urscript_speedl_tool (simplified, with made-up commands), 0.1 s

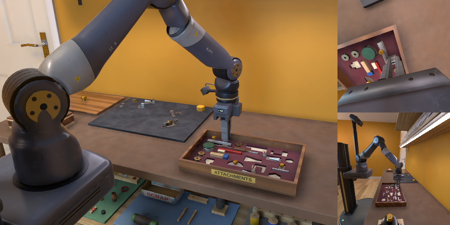R 160 474 938, 0 100 0, 47 0 89, 11. Base. Camera 515, -2 38 92, 100 6 0

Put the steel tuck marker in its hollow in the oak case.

speedl(in_tool([0.001, 0.000, 0.028, 0.00, 0.00, 0.00]), a=5)
rq_move(240)
set_base([0.000, 0.000, 0.00])
